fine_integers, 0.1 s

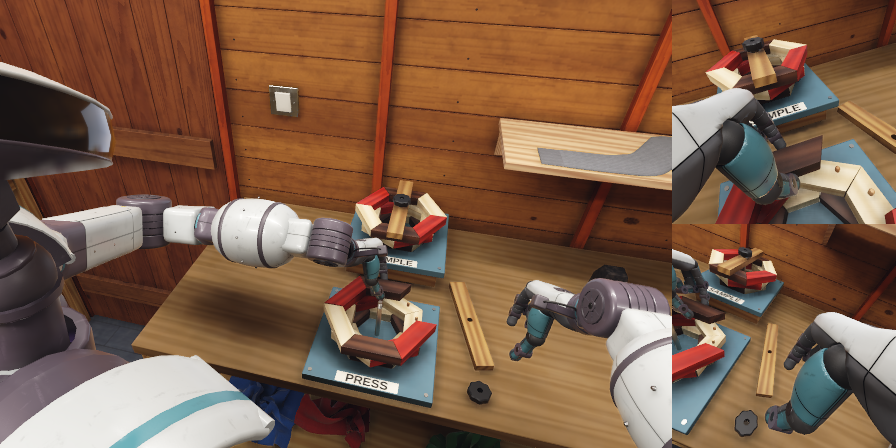R 645 -314 181, -11 23 -97, 91 42 0, 39, tips 22 17 153, 21 99 154, 8 54 93. L 673 4 96, 15 -32 -93, -91 -42 0, 23, tips 22 -28 153, 22 -88 154, 9 -55 80. Base. Camera 3 -376 839, 63 49 -60, 62 -78 1
64520,-31366,18082,-15647,-24589,-1978,3928,2169,1688,15300,2141,9868,15441,832,5445,9270,67263,410,9626,24560,-15670,4559,2321,2237,-2812,15305,2222,-8834,15449,881,-5510,7974,0,0,0

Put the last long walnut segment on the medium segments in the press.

64509,-31367,18059,-15646,-24587,-1977,3920,2198,1641,15299,2207,9959,15439,882,5400,9241,67648,1811,11818,24649,-15741,4463,3340,2137,-2111,15305,2142,-9522,15447,881,-5510,8674,0,-10,0
